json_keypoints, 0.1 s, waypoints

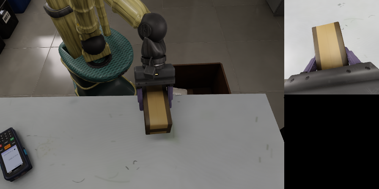R 562 -89 879, 39 -36 -85, -63 -78 4, 75. Camera 765 -298 1395, -42 34 -84, 69 72 -6
{"arm": {"points": [515.0, -45.7, 980.7, 591.9, -51.8, 877.3, 532.4, -125.8, 881.1]}}

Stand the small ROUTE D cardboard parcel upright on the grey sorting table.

{"arm": {"points": [527.7, -71.2, 975.4, 601.1, -84.1, 872.2, 545.1, -148.3, 875.6]}}
